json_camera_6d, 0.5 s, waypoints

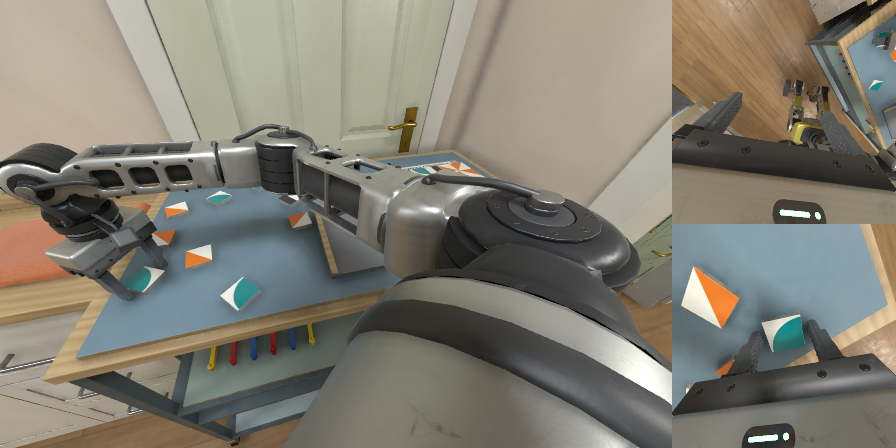R -354 97 412, 0 76 65, -22 64 -74, 63. L -422 59 -143, 0 76 66, 59 -53 61, 110. Base. Head -54 41. Camera 369, 0 -76 -65
{"right": {"position": [-0.354, 0.097, 0.412], "rotation": [0.975, 0.146, -0.170, -0.224, 0.637, -0.738], "gripper": 0.063}, "left": {"position": [-0.422, 0.059, -0.143], "rotation": [-0.809, -0.385, 0.443, 0.588, -0.530, 0.612], "gripper": 0.110}, "base": [0.000, 0.000, 0.000], "head": [-0.941, 0.714]}

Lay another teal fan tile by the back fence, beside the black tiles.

{"right": {"position": [-0.354, 0.098, 0.412], "rotation": [0.973, 0.151, -0.176, -0.232, 0.636, -0.736], "gripper": 0.042}, "left": {"position": [-0.422, 0.059, -0.143], "rotation": [-0.809, -0.385, 0.443, 0.588, -0.530, 0.612], "gripper": 0.110}, "base": [0.000, 0.000, 0.000], "head": [-0.941, 0.714]}
